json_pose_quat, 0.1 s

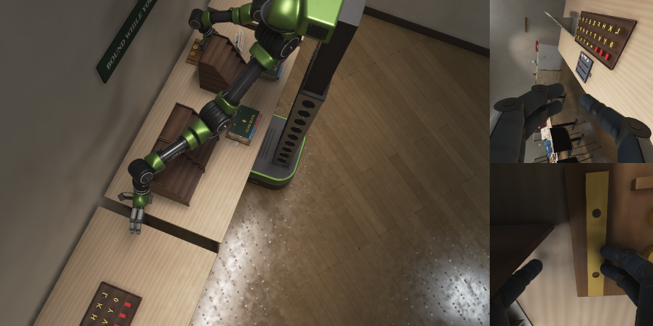R 459 -134 26, -4 0 -100, 100 3 -4, 68, tips 0 -43 144, 12 41 145, -12 42 145. L 358 923 300, -19 91 -37, 13 -35 -93, 18, tips 0 18 146, 12 -17 147, -12 -17 147. Base. Camera -12 1059 1723, 5 -35 -94, -94 -33 7
{"right": {"position": [0.459, -0.134, 0.026], "rotation": [0.013, -0.696, -0.718, 0.013], "gripper": 0.068, "thumb": [0.000, -0.043, 0.144], "index": [0.012, 0.041, 0.145], "middle": [-0.012, 0.042, 0.145]}, "left": {"position": [0.358, 0.923, 0.300], "rotation": [0.559, -0.821, -0.109, 0.042], "gripper": 0.018, "thumb": [0.000, 0.018, 0.146], "index": [0.012, -0.017, 0.147], "middle": [-0.012, -0.017, 0.147]}, "base": [0.000, 0.000, 0.000]}

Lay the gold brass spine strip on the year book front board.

{"right": {"position": [0.471, -0.130, 0.033], "rotation": [0.009, -0.699, -0.715, 0.009], "gripper": 0.047, "thumb": [0.000, -0.033, 0.130], "index": [0.012, 0.030, 0.131], "middle": [-0.012, 0.031, 0.131]}}
